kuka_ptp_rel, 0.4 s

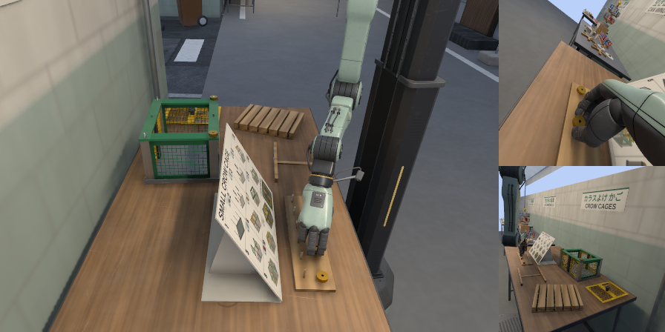R joints -62 -7 98 3 -54 -4, 268 414 31, 0 0 -100, 41 91 0, 21, tips 20 35 148, 31 76 150, 8 75 150, -13 48 78. Torso joints 744. Base. Camera 559 1072 737, -13 -83 -55, -99 13 3

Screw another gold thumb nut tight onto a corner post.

PTP_REL {A1 0.92, A2 -0.61, A3 5.90, A4 0.48, A5 -5.31, A6 -0.76}
GRIP(6.3)
SET_thumb({thumb_x -0.7, thumb_y 1.2, thumb_z -0.8})
SET_index({index_x -0.4, index_y -3.0, index_z -0.6})
SET_middle({middle_x -0.6, middle_y -2.4, middle_z -1.2})
SET_ring({ring_x 0.0, ring_y 0.1, ring_z -2.6})
